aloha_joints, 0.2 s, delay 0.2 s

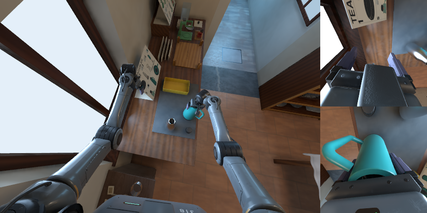R joints 31 6 -10 46 -37 -72 39, 568 -224 1028, 1 0 -100, -4 100 0, 90. L joints 33 -1 -4 62 10 -95 -29, 614 223 1155, 0 0 -100, -39 -92 0, 94. Torso joints 786. Base. Camera 216 6 1894, 36 4 -93, 11 -99 0
[0.581, -0.026, -0.067, 1.077, 0.180, -1.659, -0.507, 1.00, 0.548, 0.112, -0.173, 0.796, -0.652, -1.260, 0.676, 0.95, 0.786, 0.000, 0.000, 0.000]

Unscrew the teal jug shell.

[0.578, -0.025, -0.067, 1.081, 0.180, -1.662, -0.507, 1.00, 0.650, 0.185, -0.387, 0.676, -0.894, -1.078, 0.159, 0.85, 0.786, 0.000, 0.000, 0.000]
